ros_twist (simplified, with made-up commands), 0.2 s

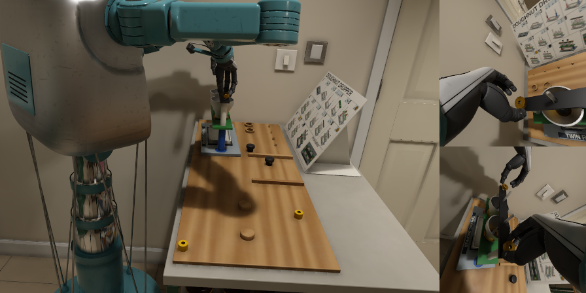R 391 -194 231, 0 0 -100, 97 26 0, 22, tips 15 27 124, 21 64 125, 4 63 126. L 562 -18 251, 0 0 -100, -97 26 0, 46, tips 15 -16 124, 21 -77 125, 4 -78 125. Base. Camera -442 -932 532, 68 61 -41, 69 -72 7

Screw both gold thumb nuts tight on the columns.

right_twist: {linear: {x: 0.000, y: 0.000, z: 0.000}, angular: {x: 0.00, y: 0.00, z: 0.00}}
right_gripper: {position: 0.006}
right_thumb: {thumb_x: 0.000, thumb_y: 0.000, thumb_z: 0.000}
right_index: {index_x: 0.000, index_y: 0.000, index_z: 0.000}
right_middle: {middle_x: 0.000, middle_y: 0.000, middle_z: 0.000}
left_twist: {linear: {x: -0.003, y: 0.002, z: -0.063}, angular: {x: 0.00, y: 0.00, z: 0.00}}
left_gripper: {position: 0.039}
left_thumb: {thumb_x: 0.000, thumb_y: -0.008, thumb_z: 0.000}
left_index: {index_x: 0.000, index_y: 0.014, index_z: -0.001}
left_middle: {middle_x: 0.000, middle_y: 0.013, middle_z: -0.001}
cmd_vel: {linear: {x: 0.000, y: 0.000}, angular: {z: 0.00}}
